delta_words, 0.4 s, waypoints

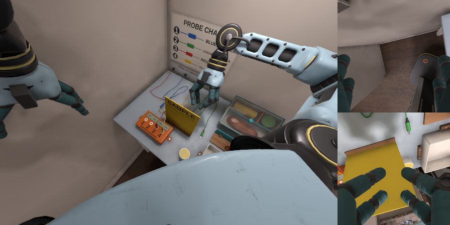R 125 370 257, -24 86 -46, 66 -21 -72, 20, tips 18 -18 131, 19 18 131, -19 18 131, -19 -17 131. L -273 218 123, -42 90 -8, 71 39 58, 112, tips 19 66 131, 19 -66 131, -19 -66 131, -19 66 131. Base. Head -20 60. Camera 553, 0 86 50, 100 0 0

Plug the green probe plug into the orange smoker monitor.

R right 45 down 119 near 61 tipnear 7 ccw 21 tipleft 18 close 1t500499500i500500500m500499500r500500500 L right 0 B500500500
